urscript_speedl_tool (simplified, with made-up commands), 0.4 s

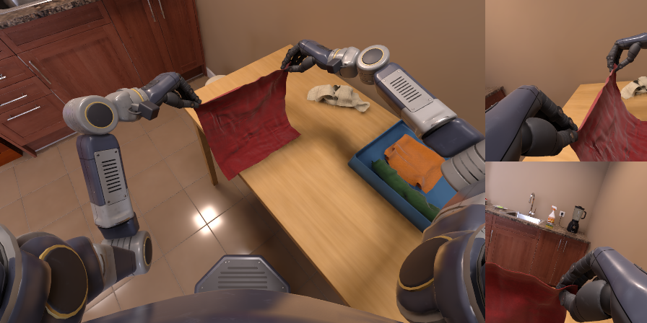R 135 428 575, -57 79 22, -38 -50 78, 0, tips 14 48 121, 22 55 125, 4 54 125, -13 49 121, -27 51 109. L -125 405 408, 50 82 27, -22 42 -88, 0, tips 18 -44 125, 22 -53 126, 5 -43 124, -13 -47 122, -28 -49 110. Base. Head 0 60. Camera 1521, 0 87 50, 100 0 0

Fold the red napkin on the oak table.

right: speedl(in_tool([-0.001, 0.000, 0.000, 0.00, 0.00, 0.00]), a=5)
right: rq_move(255)
right: set_thumb([0.000, 0.000, 0.000])
right: set_index([0.000, 0.000, 0.000])
right: set_middle([0.000, 0.000, 0.000])
right: set_ring([0.000, 0.000, 0.000])
right: set_little([0.000, 0.000, 0.000])
left: speedl(in_tool([0.000, 0.000, 0.000, 0.00, 0.00, 0.00]), a=5)
left: rq_move(255)
left: set_thumb([0.000, 0.000, 0.000])
left: set_index([0.000, 0.000, 0.000])
left: set_middle([0.000, 0.000, 0.000])
left: set_ring([0.000, 0.000, 0.000])
left: set_little([0.000, 0.000, 0.000])
set_base([0.000, 0.000, 0.000])
set_head([0.00, 0.00])
